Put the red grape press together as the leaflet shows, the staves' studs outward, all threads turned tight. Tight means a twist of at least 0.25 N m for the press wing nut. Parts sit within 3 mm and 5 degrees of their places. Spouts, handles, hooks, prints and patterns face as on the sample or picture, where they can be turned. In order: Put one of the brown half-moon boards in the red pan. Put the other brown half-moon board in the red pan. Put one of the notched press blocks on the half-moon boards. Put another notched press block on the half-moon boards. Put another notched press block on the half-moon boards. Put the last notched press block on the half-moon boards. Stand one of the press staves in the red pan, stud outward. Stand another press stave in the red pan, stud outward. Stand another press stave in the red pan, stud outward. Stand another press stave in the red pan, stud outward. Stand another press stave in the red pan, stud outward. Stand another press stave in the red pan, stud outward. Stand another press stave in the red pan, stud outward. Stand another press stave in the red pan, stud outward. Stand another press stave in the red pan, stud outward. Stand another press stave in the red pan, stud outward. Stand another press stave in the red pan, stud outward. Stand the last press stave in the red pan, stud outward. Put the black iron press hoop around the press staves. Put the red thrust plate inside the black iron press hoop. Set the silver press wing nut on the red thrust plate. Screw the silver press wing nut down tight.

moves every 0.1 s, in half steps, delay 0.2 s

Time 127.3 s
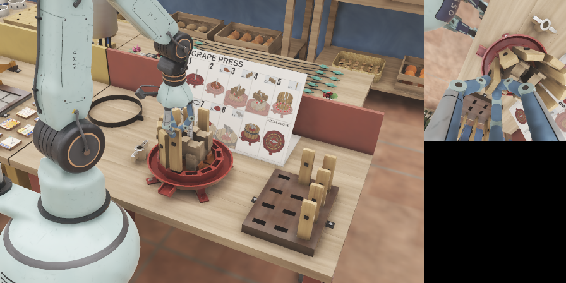C535 R478682521501600498543501590007t500483646i505507643m494507643e433558479

R500526500
R500514498
hold
hold
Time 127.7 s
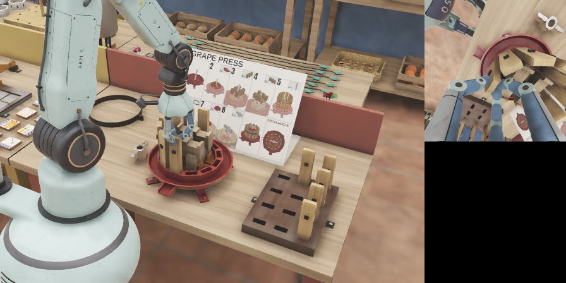C535 R478689521500600498543501590007t500483646i505507643m494507643e437560483

R500502500t500511495i490492493m509493494
Rt500500499i499500500m501500500
Rt500498500i502501500m498501500
R500500500t500496500i503502500m497502500
R500482500t500491500i512506501m489505501
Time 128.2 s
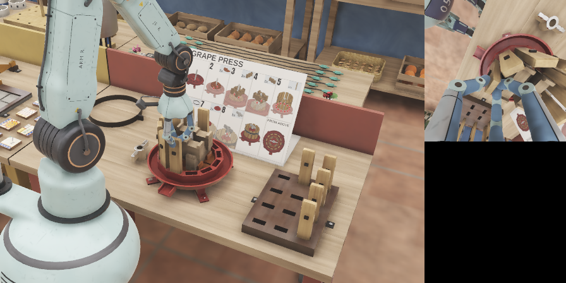C535 R478690521501600498543501590010t500481646i506507644m494507643e437560483

R504464499498504498500t500490500i513505502m487505502
R524462500500524498500t500495500i513504502m488504502
R549472500500548500500m492502502
R573488500500570500500t500502500i505501501
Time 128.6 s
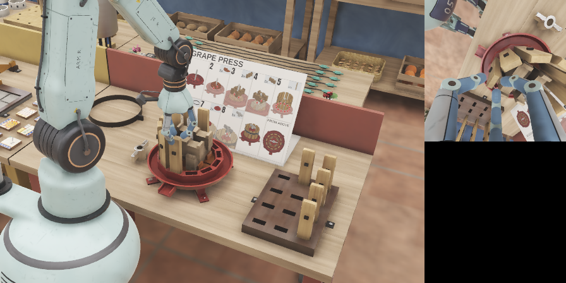C535 R479685521501600498546501589030t500472646i517512645m483512645e435559481

R585500500500582498500m497501501
R591504499501586496500
R591504499501588496500
R589506497500586498500
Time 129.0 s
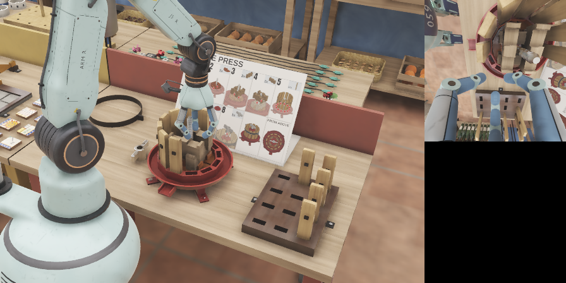C535 R495683521500600498585501552037t500473646i523513646m478513646e440561484

R589506497500586498500
R589506499501586496500
R589504499501586496500
R589504497502586498500
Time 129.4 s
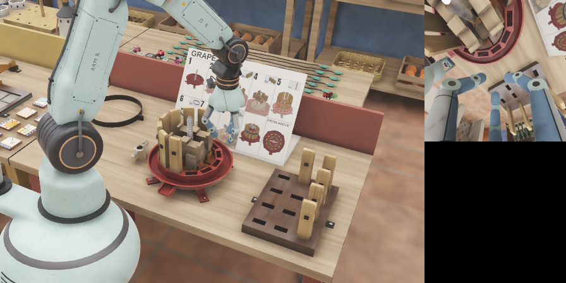C535 R517684520500600498598499482038t500473646i523513646m477514646e456567490

R589504497500586498500
R589504499500586498500
R589506499500586498500
R589506497501586496500
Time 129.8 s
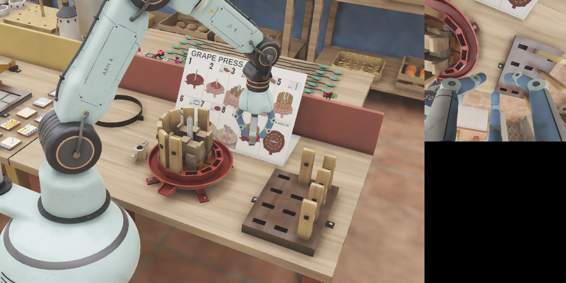C535 R534685519500600499573499431038t500473646i523513646m477514646e466572492

R589504497501588496500
R589504499500588498500
R591506499500586498500
R587514497502582498500
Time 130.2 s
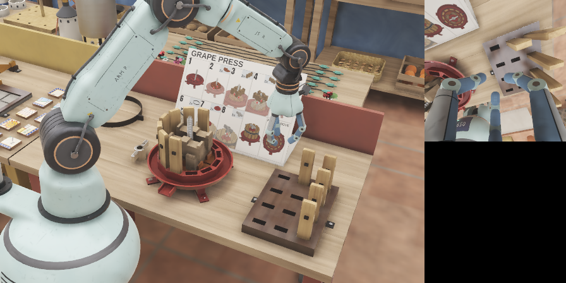C535 R553686519501600499516499401038t500473646i523513646m477514646e478581493

R577524497502576498500
R546538498500548498500
R516548499500516498500
R500544502
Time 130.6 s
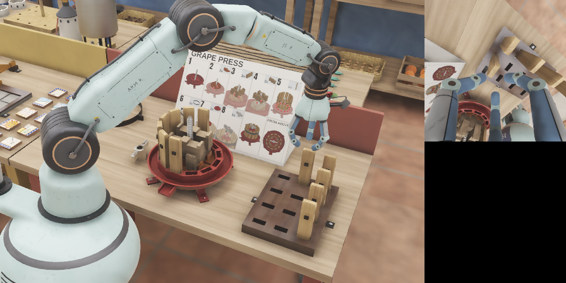C535 R571690518500600499459500409038t500473646i523513646m477514646e492594494

R498536500
R500520500
hold
hold
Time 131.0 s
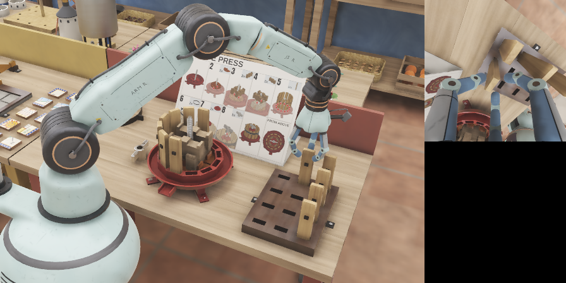C535 R571699518501600499457500410038t500473646i523513646m477514646e495599495

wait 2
Rt500504500i496498500m504498500
hold
Rt500504500i496498500m504498500
Rt500504500i496497500m504497500
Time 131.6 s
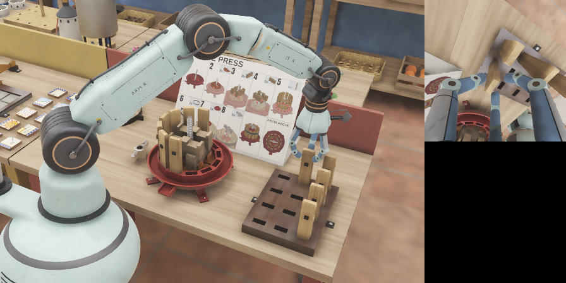C535 R572699518501600499457500410037t500474646i523513646m477513646e495600495

Rt500504500i496497500m504497500
Rt500504500i496497500
Rt500504500i496498500m504498500
Rt500504500i496498500m504498500
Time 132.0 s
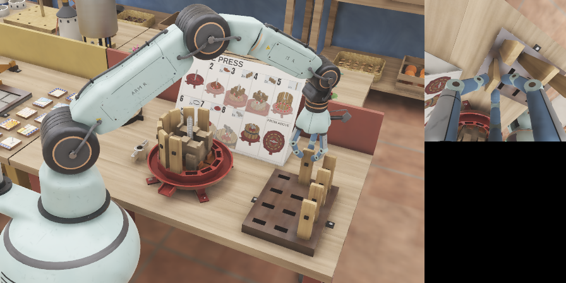C535 R572699518501600499457500410025t500479646i518510647m482510646e495600495

Rt500499500i499500500m504498500
Ri501500500m504497500
Rm505496500
Rt500501500i499499500m501499500
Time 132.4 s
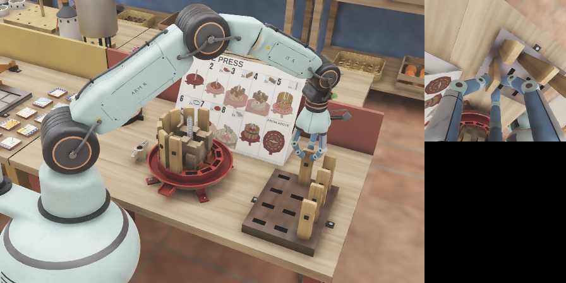C535 R572699518501600499457500410019t500481647i514509647m486509647e495600495

Rt500510496i488493494m509494494
Rt500519491i478487486m518489486
R500498500t500523487i474484481m525485480
R500482500t500523487i483486486m519485484
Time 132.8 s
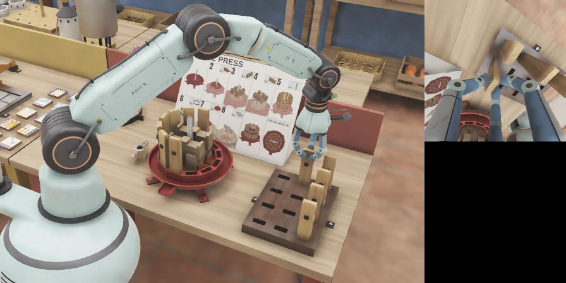C535 R572699518501600499457500410013t500481646i511507645m491507646e495600495

R496464501500496500500i485486488m517485486
R479454510500478500500m516485487
R459456521500456502500t500522488i486485488m516484487
R441468532498434502500
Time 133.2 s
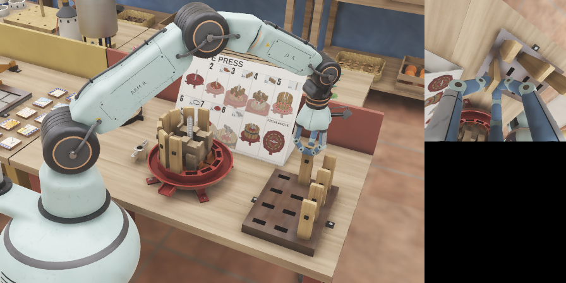C535 R571695518501600500458500409007t500482646i506507643m495506643e494598494

R429480538498418502500i486484488m515483486
R423484539500412502500
R423484537500412502500
R423484539500412502500i487484489m514483487
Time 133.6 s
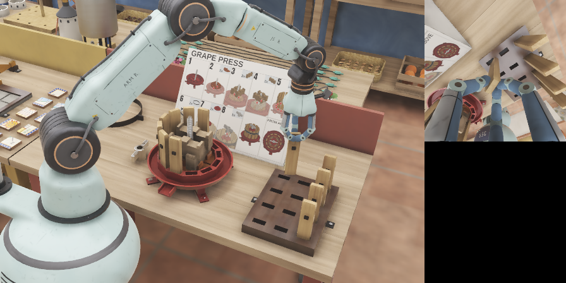C535 R560688525501600499503499400007t500482646i506506643m495506644e485589496

R423484539500412502500
R425484539500412502500
R423484539499412504500t500522488i481487484m519486484
R425484539499412504500
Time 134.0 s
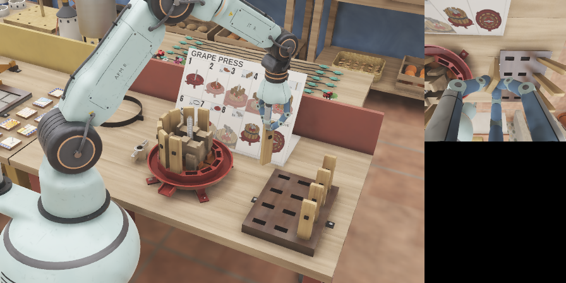C535 R543685533501600499564499423007t500482646i506506643m495506644e474580498

R424482541501410504500
R423484539501412504500
R423484539501412504500
R425484539503414504500
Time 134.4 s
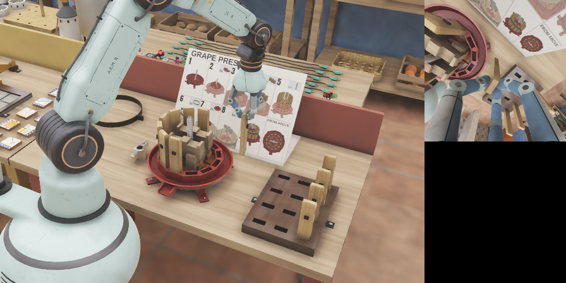C535 R526681542500600498598500480007t500482646i506506643m495506644e464575500

R429486538503418504500
R450502527500440502500
R472518515500466502500
R489516506500484502500
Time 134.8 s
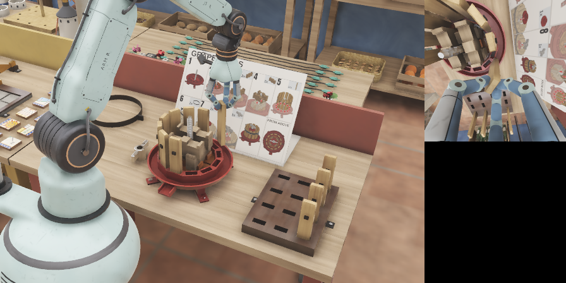C535 R510678551499600499591501542007t500482646i506506643m495506644e455571500

hold
R500500500
hold
hold
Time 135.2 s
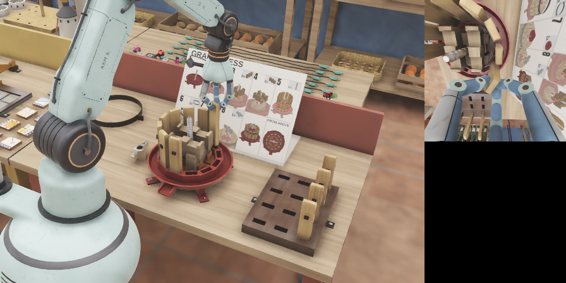C535 R506680553499600498582502557007t500482646i506506643m495506644e455571501

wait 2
R502504498
R504510497502502500500
R502522498
R500532498
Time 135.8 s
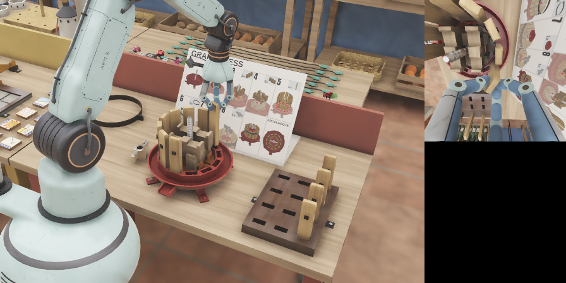C535 R506681553499600498582502557007t500482646i506506643m495506644e455571502

R500538500
R500536500
R500520500
hold
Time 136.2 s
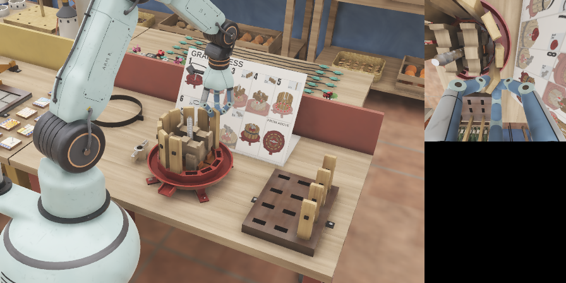C535 R507687553499600499583501556007t500482646i505506643m495506644e457573503

R500500500
hold
Rt500517492i486489490m515489489
R500502500t500506498i495496497m505496497
Rt500499500i501500500m499500500
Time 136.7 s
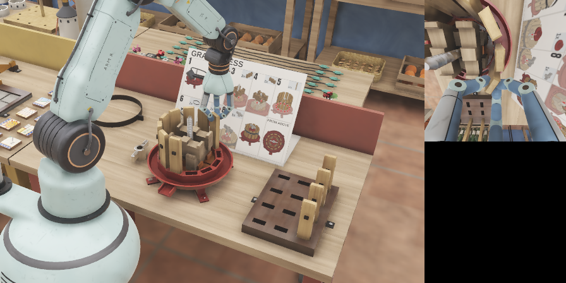C535 R507690553499600499583501556007t500482646i505506643m495506644e458574504

Rt500497500i503502500m497502500
R500500500t500495500i504502500m496502500
R500482500t500490499i512506501m487506501
R501462496500504500500t500490500i513505502m486506502
